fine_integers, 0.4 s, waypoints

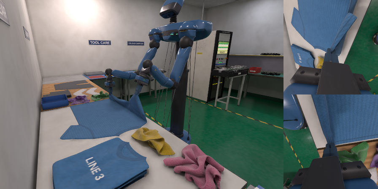R 584 -299 850, 0 0 -100, 100 0 0, 5. L 570 211 975, 42 0 -91, -91 1 -42, 4. Base. Camera 1100 1085 1278, -52 -80 -29, -84 55 -1
58438,-29901,85014,-22160,-22227,-20,525,57002,21147,97548,-19732,19841,-4362,366,0,0,0

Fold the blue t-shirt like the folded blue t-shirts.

59208,-29956,84767,-22160,-22226,-16,662,59755,21177,96614,-19863,19962,-4208,607,-6,3,-1
